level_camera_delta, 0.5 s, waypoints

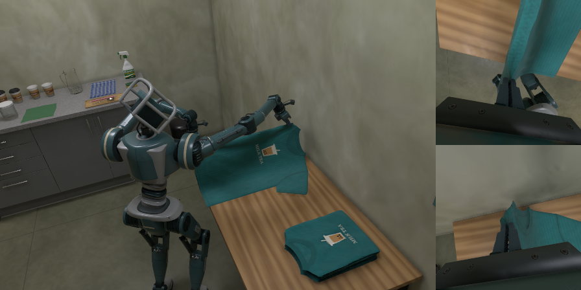R 331 1073 1748, 44 89 14, 31 -1 -95, 4. L -233 1073 1567, 0 100 -1, 33 -1 -94, 4. Base. Camera 2095, -5 56 83, 100 10 0

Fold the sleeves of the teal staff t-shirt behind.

R500460500500500500498 L500459500500500500497 B500500500
